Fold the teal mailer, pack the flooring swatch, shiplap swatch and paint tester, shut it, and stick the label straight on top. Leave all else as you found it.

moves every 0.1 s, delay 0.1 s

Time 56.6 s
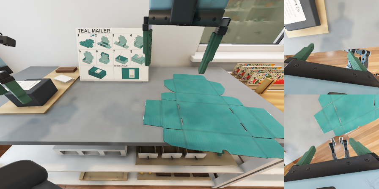C539 R520525303500600500594500467110e575497255 L403554308500600500594500466110e365504241 E520539

hold
R500498500 L500498500
R500492499e499501504 L500492499e498497501
R499484499e499497505 L500485499e496492501
R499479499e497491503 L500479500e496486502
R500475499e495487502 L500475500e497484502
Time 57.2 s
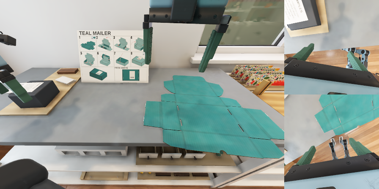C539 R520524304500600501594500467110e574501258 L404553309500600500594500466110e364507243 E520539

R500476500e495486501 L500476500501500500500e498484502
R500477500e495484500 L500477500e498483501
R500479500e496484499 L500479500e498484502
R500481501501500500500e497484499 L500481500e498484502
R500480501e497483499 L500480500e499484502
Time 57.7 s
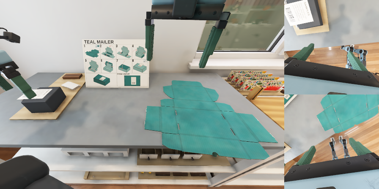C539 R522523307500600501594500467110e573504261 L405552312500600501594500466110e364509247 E520539

R500481500e497483499 L500480500e499484503
R500480500e496481498 L500480500e499484503
R500480500e496481498 L500481501e499485503
R500482500e497481498 L500481501499500500500e499485503
R500486501499500500500e499484498 L500485500e498487503
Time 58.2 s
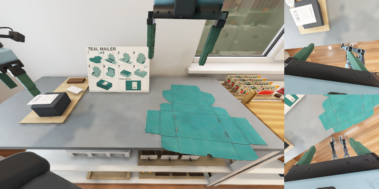C539 R523523310500600501594500467110e572505263 L406552315500600500594500466110e365512252 E520539

R501492501e500488500 L500492500e497492503
Le498498502
R500501501
R500500500
hold
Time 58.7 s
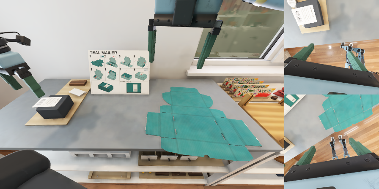C539 R523526312500600500594500467110e573507264 L407555316500600500594500466110e364514253 E520539

L500499500
B500499500
B500496502
B501492505
B501487507
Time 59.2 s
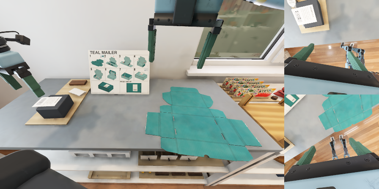C539 R523526311500600500594500467110e573507264 L407555316500600500594499466110e364514253 E520539

B501482509
B502478511
B502474514
B502471516
B503469516
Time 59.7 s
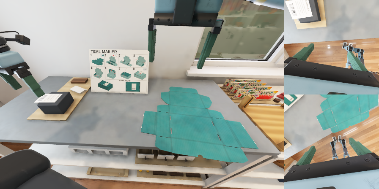C539 R523526311500600500594500467110e573506264 L407555316500600500594500466110e364514253 E520539

B503467517
B503465519
B503463520
B503463519
B503464519
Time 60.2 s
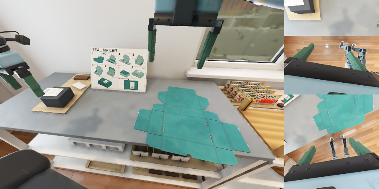C539 R523526311500600501594500467110e573506264 L407554316500600500594500466110e364514254 E520539

B504464519
B504466518
B503468517
B502470516
B502473514
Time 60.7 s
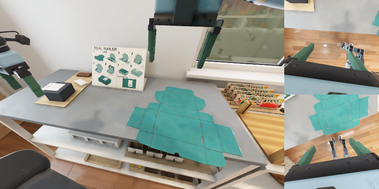C539 R523526311500600500594500467110e573506264 L406554316500600500594500466110e364514253 E520539

B502477513
B502481510
B501485508
B500489506
B500494503
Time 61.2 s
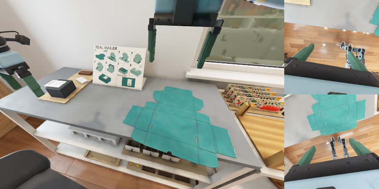C539 R523526311500600500594500467110e573506264 L406554316500600500594500466110e364514253 E520539

hold
hold
hold
hold
hold
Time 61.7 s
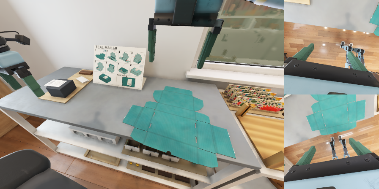C539 R523526311500600500594500467110e573506264 L407554316500600500594500466110e364514253 E520539

E496505
E480522
E461542
E453551
E464540
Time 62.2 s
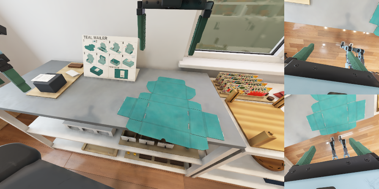C547 R512523315500600501598500479110e568503274 L396551305500600500598500478110e362511237 E513547

hold
hold
hold
hold
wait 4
L501502502501501499500
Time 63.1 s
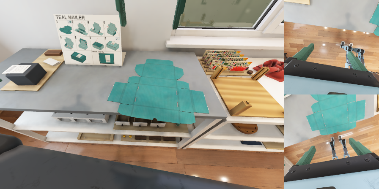C551 R506521316500600501599500486110e564502279 L391550299500600500599500485110e361509229 E509552

L501504504502501498500
L502505506503502498500
L503507508503503497500e499503501
L504508511504503496500e498505501
L505509513506504495500e497509501
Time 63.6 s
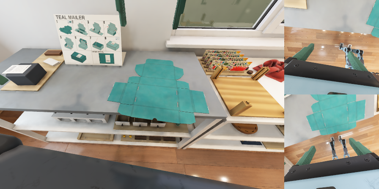C551 R506521316500600501599500486110e564502279 L392553303506600505598495481110e360512229 E509552

L507511515507505495500e496511501
L509513516508505494500e496513502
L510513519509505494500e496514503
L512514521510506494500e496515504
L514515522511507494500
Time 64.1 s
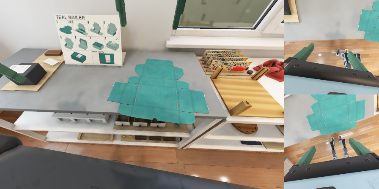C551 R506521316500600501599500486110e564502279 L398560312518596520595489469110e358519231 E509552

L516515523511507493500
L518515524512507493500
L522516525514508493500e498517507
L525516524514508494500e498520509
L529514523514508493500e499520511
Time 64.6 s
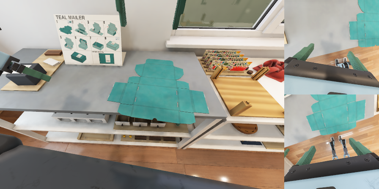C551 R506521316500600501599500486110e564502279 L409568325534586538587486453110e357529235 E509552

L532513523515509493500e500516511
L536512521516509493500e500517512
L540511518517510492500e501517512
L543506516518511492500
L547504512518511492500
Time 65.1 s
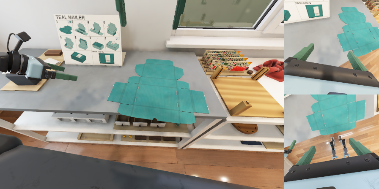C551 R506521316500600501599500486110e564502279 L430574336554566553575492434110e357539243 E509552

L550500509519511491500e504518517
L552495505521512490500e505515517
L552488502524513491500e507512519
L552482498527514493500e508513520
L551474494532515494500e509512521
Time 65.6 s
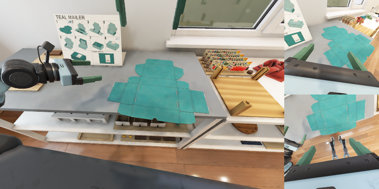C551 R506521316500600501599500486110e564502279 L458569338575531558557513419110e361548253 E509552

L549466490538515495500e509511522
L544457487544515498500e511506522
L539454481549514501500e512503522
L532455477551512502500e510500519
L527458473551511503500e511496519
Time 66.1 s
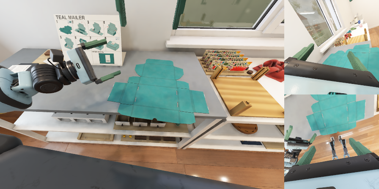C551 R506521316500600501599500486110e564502279 L481547329590485540537575445110e367551264 E509552

L523463469551510504500e510494517
L520470466551509504500e509493515
L517476464551509503500e508491514
L515484463550510503500e509490514
L514492461550511504500e510491514
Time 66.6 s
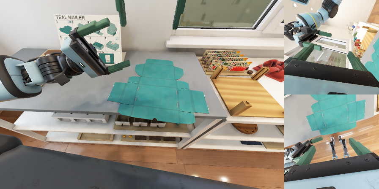C551 R506521316500600501599500486110e564502279 L491531310596471498529591529110e372547273 E509552

L511500462549512503500e509489513
L508508464548513503500e510487513
L505514467546514503500e508486511
L501520470545515504500e509485510
L498524476543516504500e508486509
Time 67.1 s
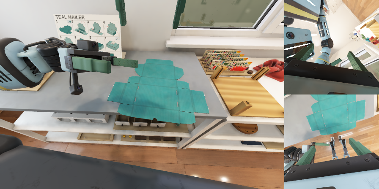C551 R506521316500600500599500486110e564501279 L495537291590497457541538583110e376540279 E509552

L495528482541517504500e509486509
L492531488539517506500e509484508
L489530494537517507500e507483506
L487530500535518507500e508483506
L484528505533518508500e509485506
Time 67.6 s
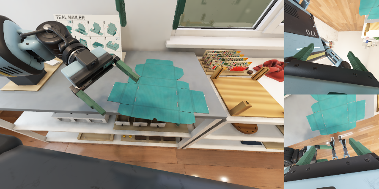C551 R506521316500600500599500486110e564502279 L490553286571543444567482572110e381531283 E509552

L482526510531517509500e507486504
L481523514528517510500e507486504
L480520518526517510500e508485504
L480516520524515511500e506485502
L479512521522514511500e506485501
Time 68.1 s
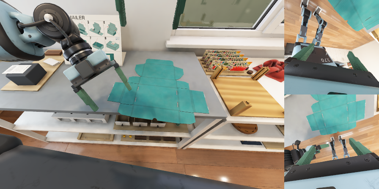C551 R506521316500600501599500486110e564502279 L479565294543580459589468531110e384524285 E509552

L480509522520513511500e506486501
L481506522518512511500e506487501
L481503521516511511500
L482501520514510511500
L484499519513509510500
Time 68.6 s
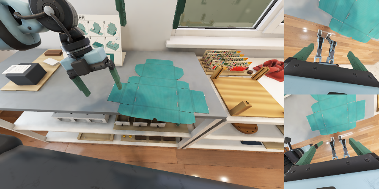C551 R506521316500600501599500486110e564502279 L468568306518596481598482501110e387518285 E509552

L486497517511507509500
L488497515509506508500
L489497513508505507500e502493499
L491497510507504505500e502492498
L493497507505503504500
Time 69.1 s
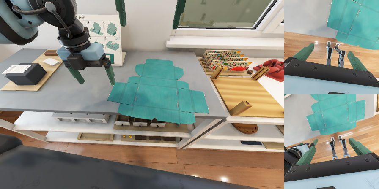C551 R506521316500600501599500486110e564502279 L461567314503600498599497487110e389514285 E509552

L495498506503502503500
L497498504502501502500
hold
L500500500
hold
hold
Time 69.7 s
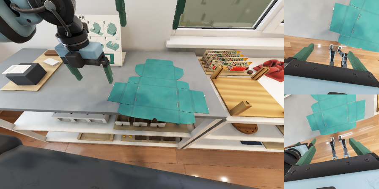C551 R506521316500600501599500486110e564502279 L460566316500600500599500485110e389513285 E509552

R508508504500500500494e510501500 L502503505500500501494
R517518509500500499482e518501500 L503507512500500501482
R527527514e526500498 L505511519500500501500
R532532516500500498488e529500496 L506513524500500502488
R535535517499500498500e528507499 L507514525500500502500
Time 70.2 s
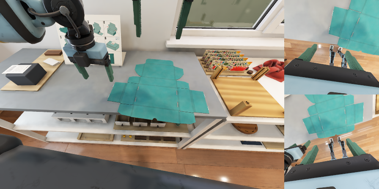C551 R517532322502600501599498486080e575502278 L462570323498600500599502485080e394514289 E509552

R536536518499500498489 L507514525501500502489
R536536518500500498500 L506515525501500502500
R535536517500500498488 L506514525501500502488
R535536517500500498500 L506513525501500502500
R535535517500500498488 L506514525500500502488
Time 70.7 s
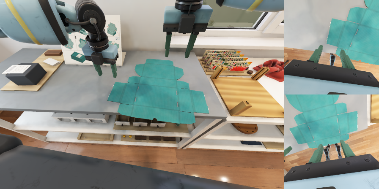C551 R536552332506600500599494486056e588512280 L465578337494600501599506485057e403518296 E509552

R536535518500500498500 L506514526500500502500
R536536518499500498488 L506514526501500502488e521505510
R535536517499500498500 L506514525501500502500e521505509
R534536517500500498489 L506514524501500502489
R535535517500500498500 L507514525501500502500
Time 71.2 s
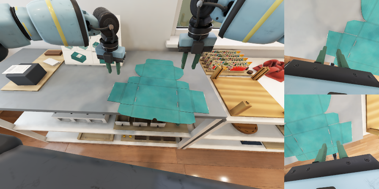C551 R556572342509600498599491486021e596523280 L469586351490600501598510485021e415522302 E509552

R535535517500500498489 L507514525501500502488
R535536518500500498500 L506514525501500502500
R534536517500500497490 L506515525501500502492
R531537515 L505519522
R526540513 L505524518500500501500
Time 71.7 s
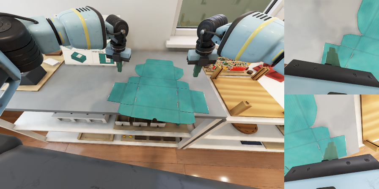C551 R574592351513599498598487486000e597534281 L472595365487599501598513485000e429530306 E509552

R514544507500500499500 L503534511
R504546502 L502543504501500501500
R499538500 L500538501
R499526500 L501526500
R500515500 L501515500
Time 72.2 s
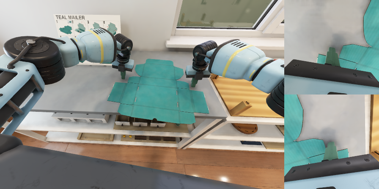C551 R578611353513599498598486486000e595545283 L474613368486599502598514485000e436541307 E509552

R500515500 L500510500
L500510500
hold
hold
R498513500 L504509499
R496511500 L509508499
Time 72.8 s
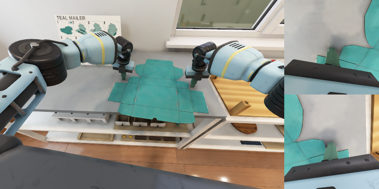C551 R578612354513599498598486486000e595545283 L474613368486599503598514486000e436541308 E509552

R494509500 L513506498
R492507500 L517505497
R490505500e497497501 L518504497
R489503500 L515502498
R489502500 L511500499
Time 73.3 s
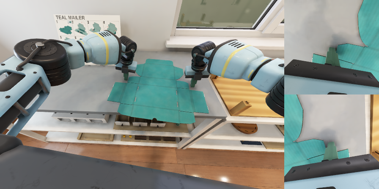C551 R577611353514599498598485485000e594543283 L479612367485599502598515485000e440541307 E509552

L506496500499500498500
L502492500499500494500e492492500
L502489500499500488500
L504487499498500484500
L506485499497500482500
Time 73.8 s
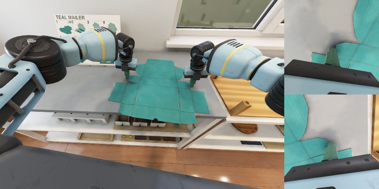C551 R576611353514599498598485485000e593543283 L481607366504600499599496485000e433539307 E509552

L509484499497500483500
L513486499498500486500
L524489497499500490500
L534493495499500494500
L541503493499500498500
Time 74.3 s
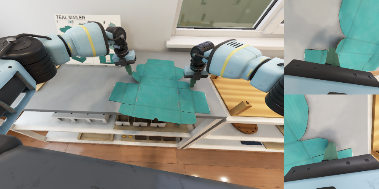C551 R576611353515599498598485485000e593543283 L491600365523597496596476485000e431539307 E509552

L538511495500500501500
L531516496500500502500
L523518497500500502500
L514518498
L507517499501500501500
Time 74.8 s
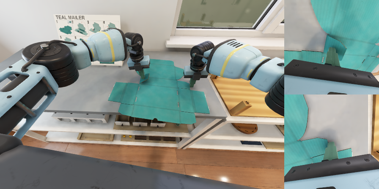C551 R576611353514599498598486485000e593543283 L506608363521598496597479486000e444543307 E509552

L502514500
L501510501
L500505501
hold
hold
R493502500 L499507501
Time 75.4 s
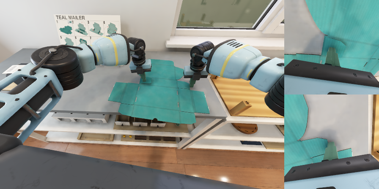C551 R576611354514599498598486485000e593543283 L507611363520598497597480485000e446545307 E509552

R490502501 L500508501
R489499501 L500509501
R490496501500499502500
R491492501501499507500
R491490502502499513500
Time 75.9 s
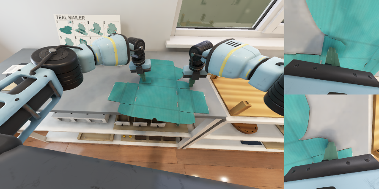C551 R575610353512599498598488485000e594543283 L507611363520598497597480485000e446545307 E509552

R489487502502499518500
R486484503503500520500
R483484503503500518500
R478486504502499516500
R467490505501499512500
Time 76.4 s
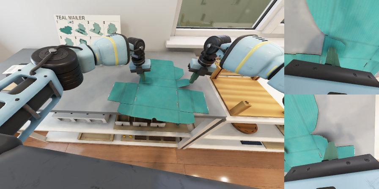C551 R571601354483599503597517485000e602542280 L506611363520598497597480485000e446545307 E509552

R457495507501499508500 L502509500499500499500
R451507507
R461510507500500500500 L501508500
R469514505500500498500 L501505500
R477517505500500498500 L501501500
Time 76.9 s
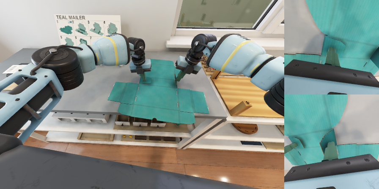C551 R550603357479598503597522486000e591544284 L507611363520598497597479486000e446545307 E509552

R485517503
R492516502
R497513500
R501507500500500499500 L500499500500500500500
R506492498499500497500 L495487499500500502500
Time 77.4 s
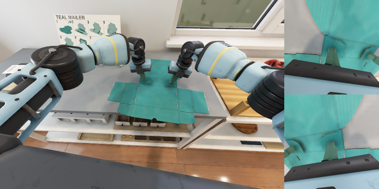C551 R546609358479598504597521486000e587547285 L507611363520598497597480485000e446545307 E509552

R514476495499500495500 L487474499501500505500
R523465488499500492500 L476467495501500508500
R529466479498500490500 L467468488501500510500e474469500
R531476470498500489500 L461478480501500511500
R530488461498500489500e536480482 L460489471501500511500
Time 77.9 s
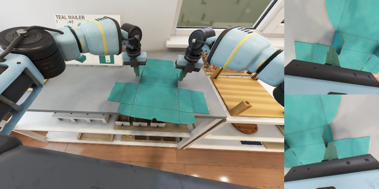C551 R558595348495600501599505485000e599537281 L492596357505600499599495485000e433531306 E509552

R522501454498500491500 L466501462501500509500
R515509449498500494500 L471509456501500507500
R512513446498500495500 L473513453500500505500
R512513446498500495500 L474513452499500505500
R511513446498500496500 L474514452500500505500e470496489
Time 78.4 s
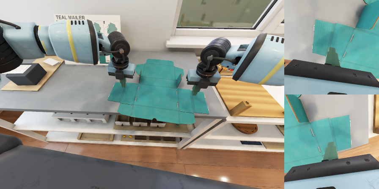C551 R568599321508600499599492485000e618534268 L476600334492600501599509485000e412526302 E509552

R510514449499500496500 L475515454500500504500e476497490
R508521459499500497500 L480521463499500504500
R505526472499500498500e509508491 L488526475
R502524485 L494524487
R500515495 L498516496500500501500
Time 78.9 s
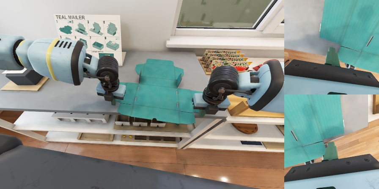C551 R571610302513599499598486485000e626537260 L467611317486599502598514485000e404528299 E509552

R500507500 L500508499
hold
R500501500
hold
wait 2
R496501500 L506502499
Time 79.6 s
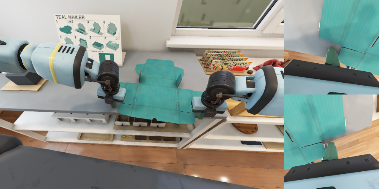C551 R571611302513599498598486485000e626538261 L466612317485599502598515486000e405529299 E509552

R492501499 L512502498
R490500500 L515502497
R492500500 L515502497500501499500
L510499498
L505496499500500498500
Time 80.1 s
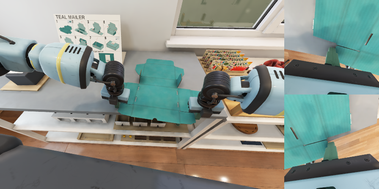C551 R568611302514599498598486485000e623538263 L471612316485599502598515485000e409529301 E509552

R498500500500500500500 L504492499499500493500
R498500500 L504489500498500487500
L506486500498500483500
L508484499498500482500e473502487
L511483499497500483500e478501489
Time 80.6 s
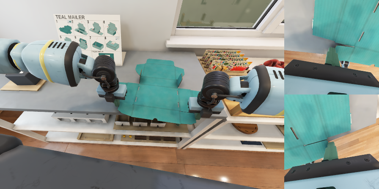C551 R568612302515599498598485485000e623538263 L473607315506600499599494485000e398530296 E509552

L515484499498500485500e486502492
L526488497499500489500e501501501
L537492494499501493500e517500510
L542502493e530501516
L539508494500500500500e535502517
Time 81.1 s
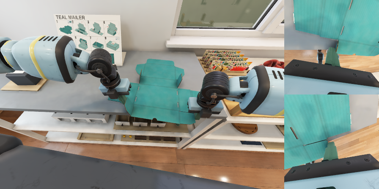C551 R567612302514599498598486485000e623538263 L487602313522597496596477485000e402530298 E509552

L531513496500499501500e532503514
L523517497500500502500
L515517498
L509516498
L503513500
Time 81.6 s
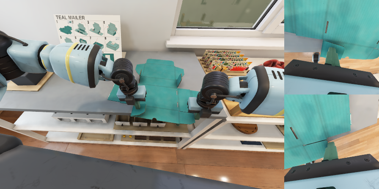C551 R567612302514599498598486485000e623538263 L499610312520598496597480485000e415533303 E509552

L500510500
hold
hold
hold
hold
R496500501 L499507500
